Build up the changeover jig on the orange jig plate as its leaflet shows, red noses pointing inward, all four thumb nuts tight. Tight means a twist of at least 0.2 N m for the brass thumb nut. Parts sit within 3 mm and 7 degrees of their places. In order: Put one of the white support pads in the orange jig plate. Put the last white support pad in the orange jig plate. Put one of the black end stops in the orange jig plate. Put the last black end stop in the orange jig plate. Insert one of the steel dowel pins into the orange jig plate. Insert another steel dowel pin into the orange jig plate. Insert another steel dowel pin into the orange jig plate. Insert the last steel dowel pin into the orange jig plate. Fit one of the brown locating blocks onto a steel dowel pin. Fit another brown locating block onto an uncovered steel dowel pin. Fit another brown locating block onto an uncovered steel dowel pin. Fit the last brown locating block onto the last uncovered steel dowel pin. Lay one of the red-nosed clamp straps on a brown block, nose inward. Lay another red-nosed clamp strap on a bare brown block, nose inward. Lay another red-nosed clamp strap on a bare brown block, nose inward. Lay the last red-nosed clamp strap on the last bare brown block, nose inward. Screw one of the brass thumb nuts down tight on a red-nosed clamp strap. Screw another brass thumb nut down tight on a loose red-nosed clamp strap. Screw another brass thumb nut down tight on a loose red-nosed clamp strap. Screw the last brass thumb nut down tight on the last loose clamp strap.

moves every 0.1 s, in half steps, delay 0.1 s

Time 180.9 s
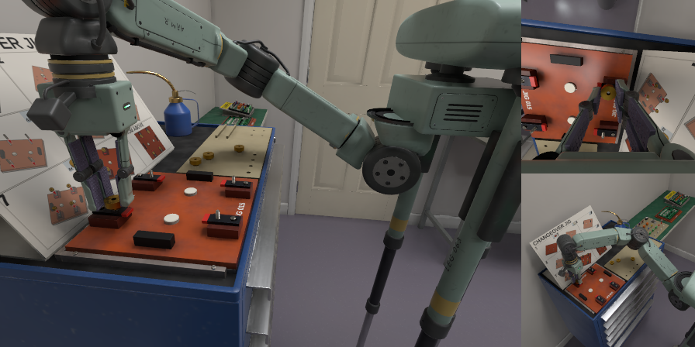C525 R451548333500600500403500523023e497513407

R499502501501622499500e501496499
R499502501501622499500e500500500
R499502501500624500500e500500500
R500502503500620500500e499504501
R500502503500624500500e499502501
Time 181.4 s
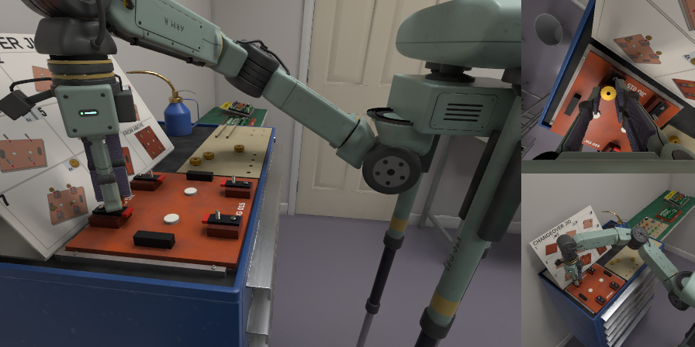C525 R451548333500600500467500594023e497512406

R500500503501624499500e497504500
R500500503501622499500
R500500503500620500500e500500500
R500500503500620500500e499502501
R500500503501622499500e496506499
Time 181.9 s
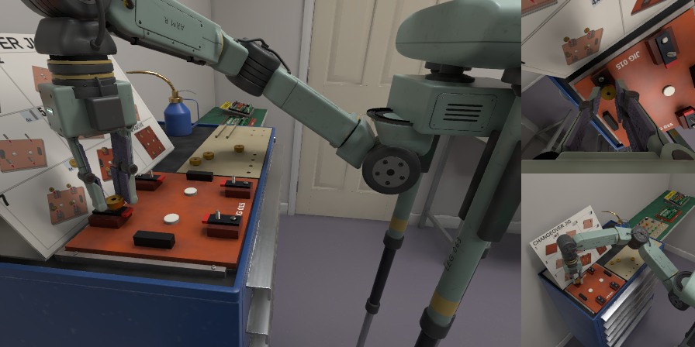C525 R450548333500600500571500570023e497512407

R501500501500614500500
R501500501500574500500
Re499502499
hold
hold
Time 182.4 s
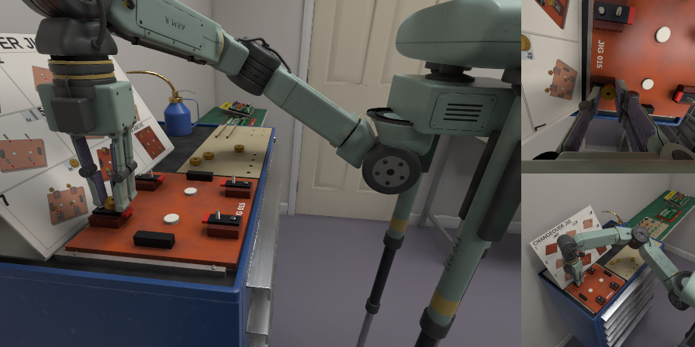C525 R450548333500600500600500500023e497512407

R501500501501498499510
R501500501501490499509
R501500501500450500500
R501500501500404500500
R501500501501380499500
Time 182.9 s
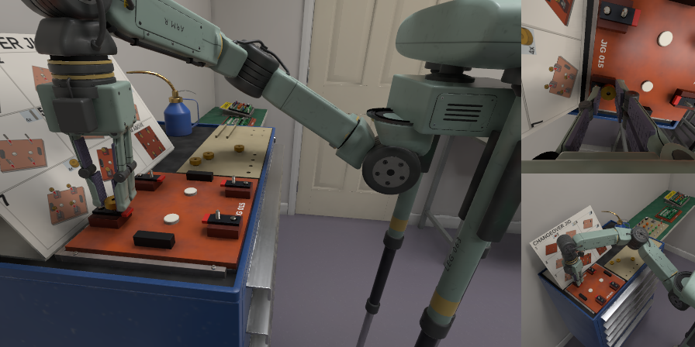C525 R450548333500600500599500515023e497513407

R500500500500378500500
R499500499500378500500
R500502500500378500500
R501500499500376500500
R500500500500380500500
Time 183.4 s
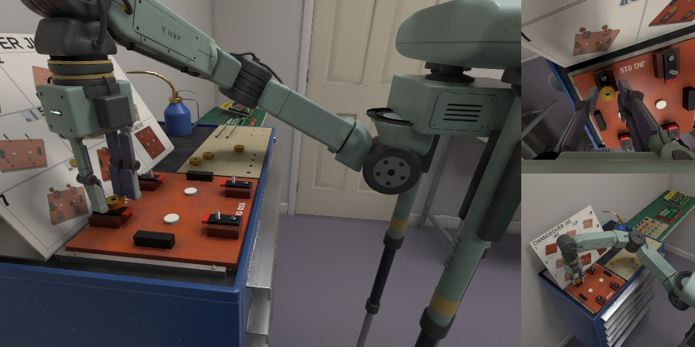C525 R450548333500600500519500598032e493521406

R500500500500380500500e497504497
R500502500500378500500
R500500500500378500500
R500500500500378500500e501496501
R500500500500376500500
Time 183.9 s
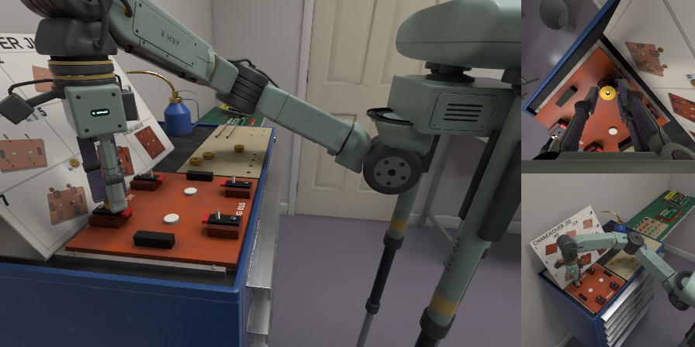C525 R450548333500600500420500560032e492522406

R501498501500378500500e500500500
R500502500500380500500e503494500
R499500499500380500500
R500498500500378500500e499502499
R500500500500376500500e501498501
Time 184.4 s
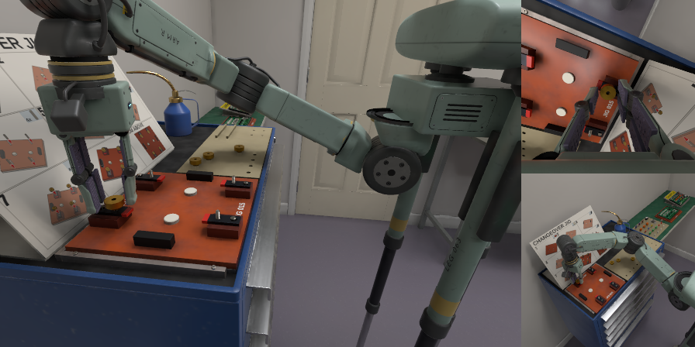C525 R450548333500600500406500465032e492522405

R500500500500378500500
R500500500500380500500e500500500
R500502500500376500500e501494501
R500500500500378500500
R500500500500378500500
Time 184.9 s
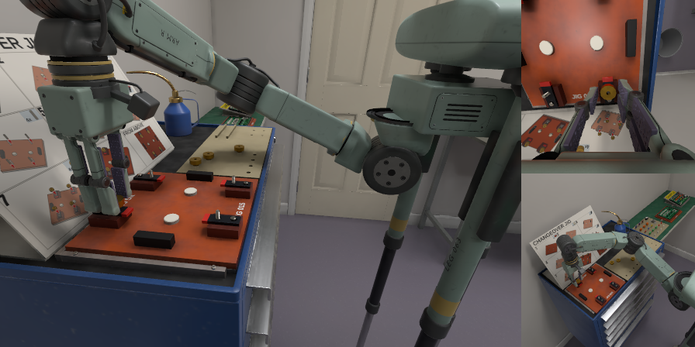C525 R451548333500600500503500400032e492522406

R500500500500386500482e501496501
R500500500500428500500
R500498500500474500500
hold
hold
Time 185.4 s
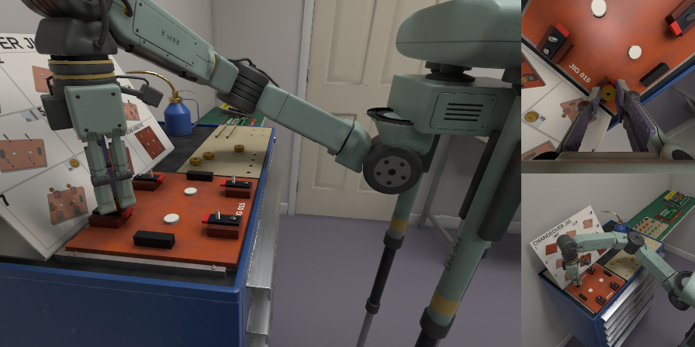C525 R451548333500600500564500423024e492522406

hold
hold
hold
R500500500500508500500
R500500500500550500500
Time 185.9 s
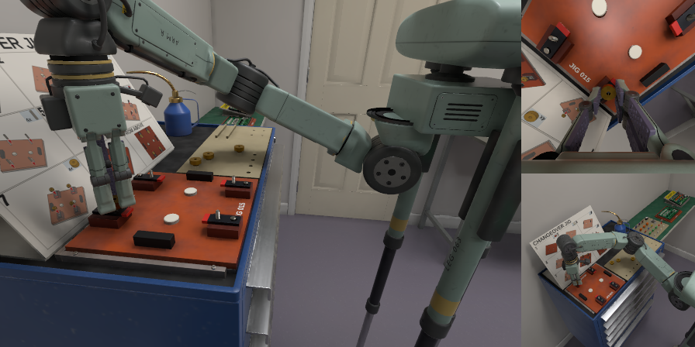C525 R450548333500600500563500423023e492522406

R500500500500596500500
R500500500500618500500
R500500500500622500500
R500500500500620500500e517468502
R500500500500620500500
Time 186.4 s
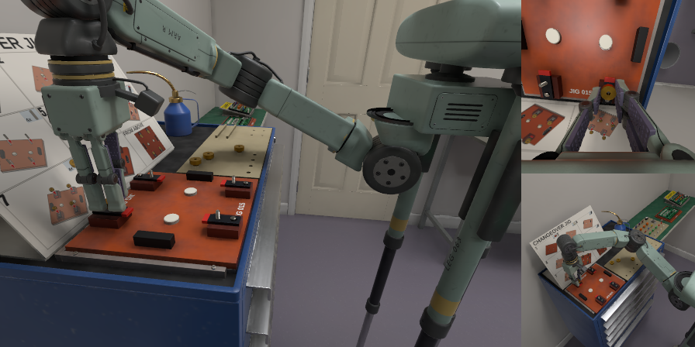C525 R451548333500600500477500403023e495516407

R500500500500622500500
R500500500500622500500e504490498
R499500499500622500500
R499500499500622500500e497502497
R499500499500622500500
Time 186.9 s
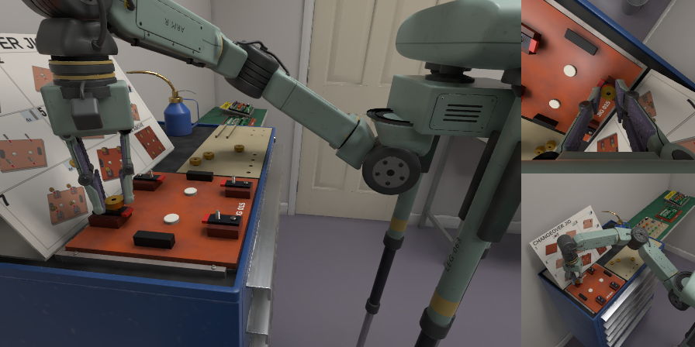C525 R451548333500600500405500467023e497512407

R500500500500622500500e499502499
R499500501500622500500e499502499
R499500501500620500500e496504499
R499500501500622500500e499500499
R499500501500624500500e499502499
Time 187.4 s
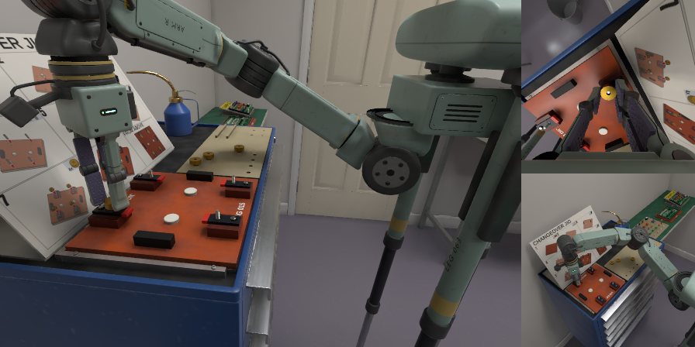C525 R451548333500600500438500579023e497513406

R499500501500620500500e500500500
R499500501500624500500e501494499
R499500501500622500500e500500500
R499500501500620500500e500500500
R499500501500622500500e497502500
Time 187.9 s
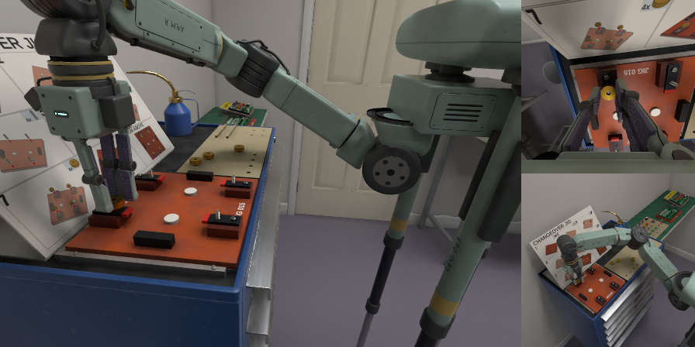C525 R450548333500600500545500589023e497513406

R501500501500620500500
R501500501500620500500e500500500
R501500501500614500500
R501498501500572500500
hold
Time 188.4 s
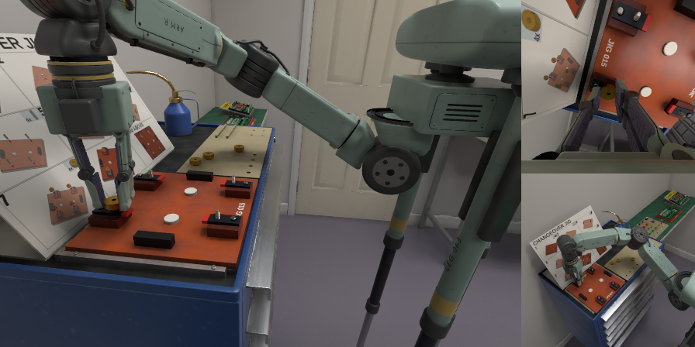C525 R450548333500600500599500512023e497512407

hold
hold
R500498500500500500510
R501498501500490500509e494508500
R501498501500448500500
